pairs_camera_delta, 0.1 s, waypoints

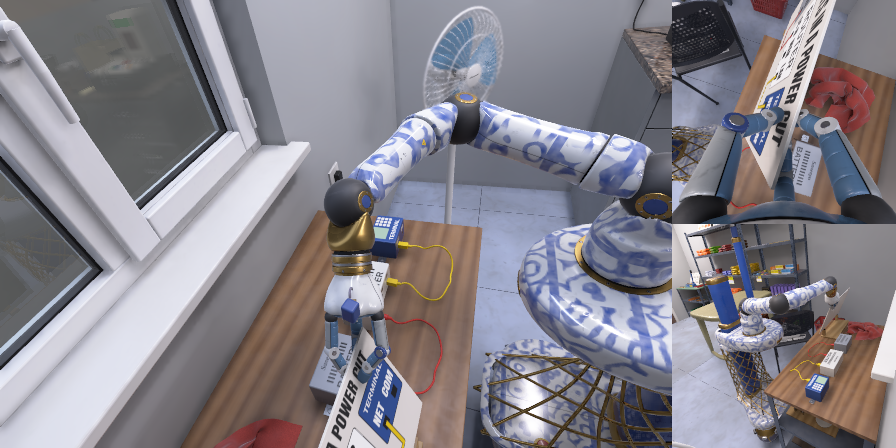R 32 220 527, 5 100 1, -82 4 58, 1, tips 0 -8 145, 1 6 144, -9 6 142. Base. Camera 771, -16 -74 -65

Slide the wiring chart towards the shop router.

position x=+12 y=-23 z=+22 rotation rx=+0.5 ry=+0.6 rz=+0.3 grip=+19 thumb thumb_x=+0 thumb_y=+23 thumb_z=-15 index index_x=-24 index_y=-19 index_z=-24 middle middle_x=+20 middle_y=-13 middle_z=-15 | base forward=+0 left=+0 turn_left=+0.0
